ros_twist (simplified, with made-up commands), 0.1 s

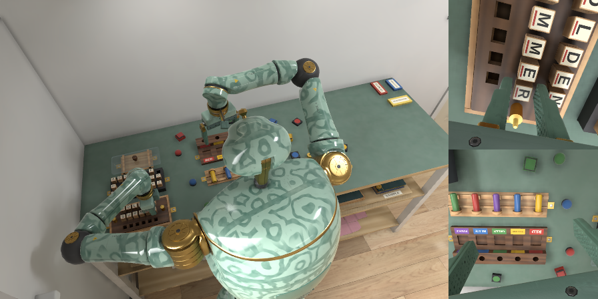R 410 -37 319, 0 0 -100, 0 100 0, 110. L 421 292 49, 0 0 -100, 97 -24 0, 26. Base. Camera -276 251 1140, 58 -25 -77, -46 -88 -6

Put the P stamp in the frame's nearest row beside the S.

right_twist: {linear: {x: 0.000, y: 0.000, z: 0.000}, angular: {x: 0.00, y: 0.00, z: 0.00}}
right_gripper: {position: 0.110}
left_twist: {linear: {x: 0.052, y: 0.037, z: 0.074}, angular: {x: 0.00, y: 0.00, z: 0.00}}
left_gripper: {position: 0.026}
cmd_vel: {linear: {x: 0.000, y: 0.000}, angular: {z: 0.00}}
